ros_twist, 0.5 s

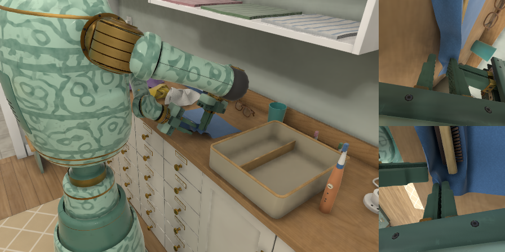R 421 -103 48, -42 1 -91, 91 0 -42, 2. L 386 -74 39, 80 -23 -56, 57 0 82, 21. Base. Camera -200 -851 600, 52 70 -49, 81 -58 3

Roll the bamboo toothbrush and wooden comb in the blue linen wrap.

right_twist: {linear: {x: 0.000, y: 0.000, z: 0.000}, angular: {x: 0.00, y: 0.00, z: 0.00}}
right_gripper: {position: 0.001}
left_twist: {linear: {x: 0.000, y: -0.001, z: 0.000}, angular: {x: 0.00, y: 0.00, z: 0.00}}
left_gripper: {position: 0.014}
cmd_vel: {linear: {x: 0.000, y: 0.000}, angular: {z: 0.000}}
